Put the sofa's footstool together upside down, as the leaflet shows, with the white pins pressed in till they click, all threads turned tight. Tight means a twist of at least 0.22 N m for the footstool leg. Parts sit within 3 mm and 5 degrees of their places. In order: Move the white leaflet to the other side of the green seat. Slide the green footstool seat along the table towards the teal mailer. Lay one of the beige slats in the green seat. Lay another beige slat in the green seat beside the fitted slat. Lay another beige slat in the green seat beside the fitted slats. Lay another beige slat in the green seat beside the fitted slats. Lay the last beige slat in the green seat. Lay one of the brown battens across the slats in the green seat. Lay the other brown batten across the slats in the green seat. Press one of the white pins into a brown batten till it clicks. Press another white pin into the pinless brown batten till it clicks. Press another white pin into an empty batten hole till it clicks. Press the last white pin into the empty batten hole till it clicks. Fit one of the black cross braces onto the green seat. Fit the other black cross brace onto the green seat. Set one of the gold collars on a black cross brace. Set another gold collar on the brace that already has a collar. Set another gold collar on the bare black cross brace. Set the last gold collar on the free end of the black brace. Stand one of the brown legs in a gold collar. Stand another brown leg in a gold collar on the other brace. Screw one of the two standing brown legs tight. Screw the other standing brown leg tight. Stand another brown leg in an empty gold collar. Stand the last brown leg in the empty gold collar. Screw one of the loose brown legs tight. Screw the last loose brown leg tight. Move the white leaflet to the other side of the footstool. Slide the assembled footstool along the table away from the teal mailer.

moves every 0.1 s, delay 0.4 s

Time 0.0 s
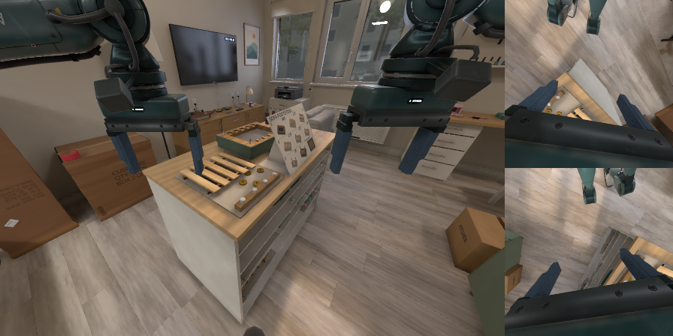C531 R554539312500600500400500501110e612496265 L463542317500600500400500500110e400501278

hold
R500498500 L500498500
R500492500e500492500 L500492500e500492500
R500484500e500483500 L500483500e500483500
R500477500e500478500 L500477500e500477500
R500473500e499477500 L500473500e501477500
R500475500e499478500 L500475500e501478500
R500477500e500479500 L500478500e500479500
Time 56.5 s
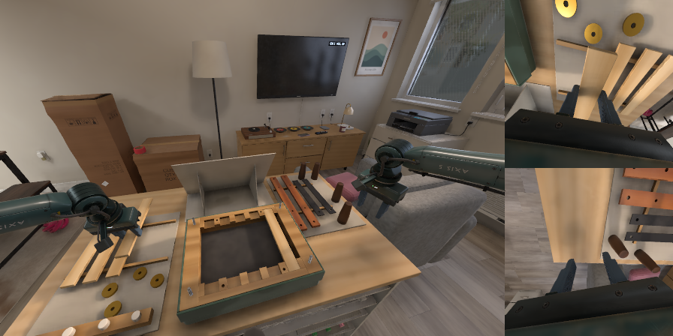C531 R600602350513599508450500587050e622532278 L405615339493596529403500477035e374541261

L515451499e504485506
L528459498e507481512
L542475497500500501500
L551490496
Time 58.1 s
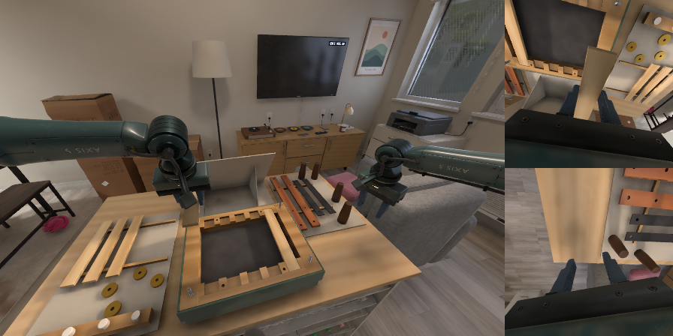C531 R600601350513599508450500587050e622532278 L466579334493596529403500476035e398520289

L555505496
L553510496
L546522496
L537534497
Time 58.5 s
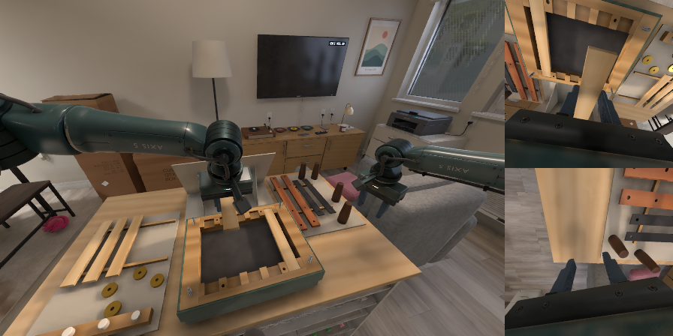C531 R600601350513599508450500587050e622532278 L489581333492596528403499475035e419517300

L521541499e524519507
L509542500e513518505
L501540500
L500538500500500499500
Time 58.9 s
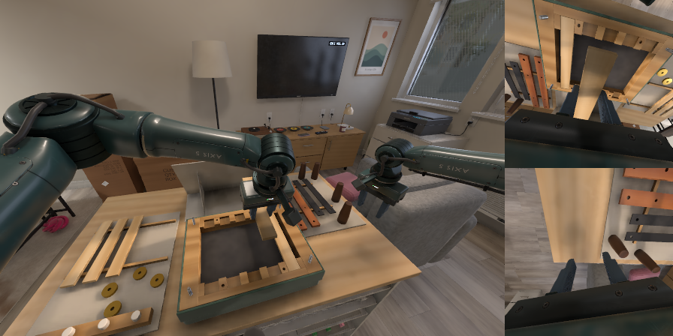C531 R600601350513599508450500587050e622532278 L510588331492596528403499475035e440519306

L500537500
L500536500
L500532500
L500527500
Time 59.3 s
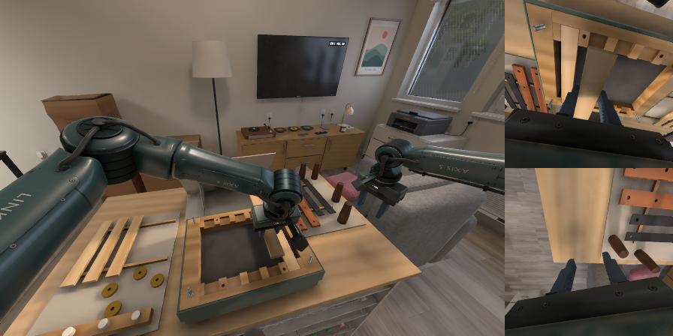C531 R600601350513599508450500587050e622532278 L514607331492596529403500475035e448530309

L499516500
hold
L500499500
hold
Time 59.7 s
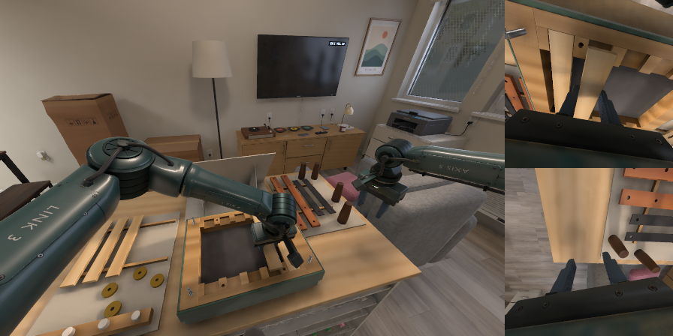C531 R600601350513599508450500587050e622532278 L514620331493596529403500475035e450536310

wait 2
L500502500
L500504500500499500500
L500506500
L500507500
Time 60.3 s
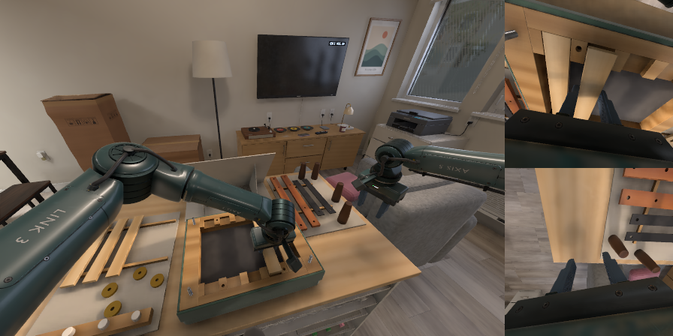C531 R600601350513599508450500587050e622532278 L514622331493596529403500475035e450539310

L500508500
L500507500
L500504500
hold
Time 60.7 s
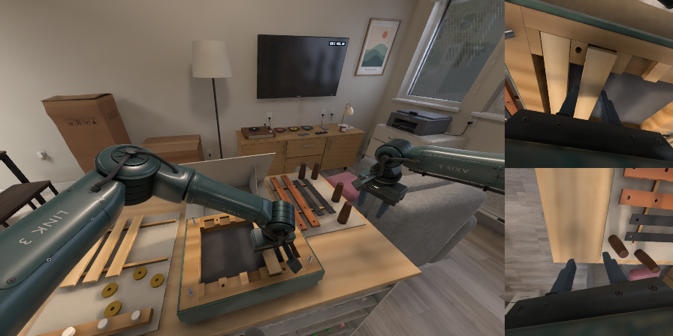C531 R600601350513599508450500587050e622532278 L514625331492596529403500474035e451540310

L500500500
hold
L500500500500500500510
L500500500500500500509
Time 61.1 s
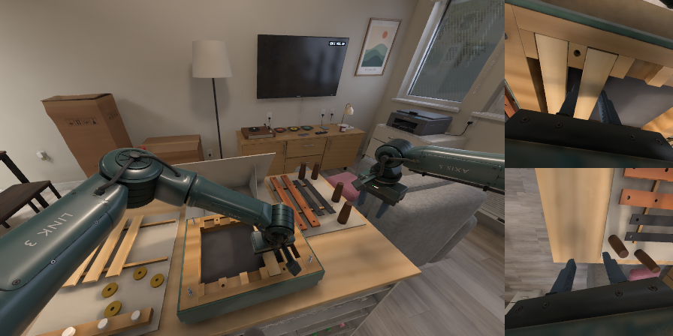C531 R600601350513599508450500587050e622532278 L514627331492596529403500474035e451542310

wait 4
L499486500
L494473500
L477475501
L459486502500500500504
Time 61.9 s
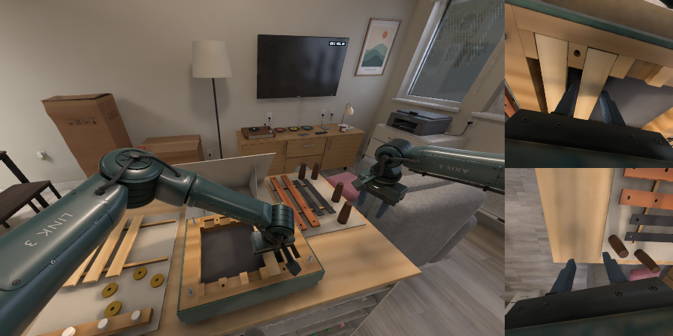C531 R600601350513599508450500587050e622532278 L514627331492596528403500474044e451542310

L448495503
L446500503500501500500
L445502503
L445502503e453493485
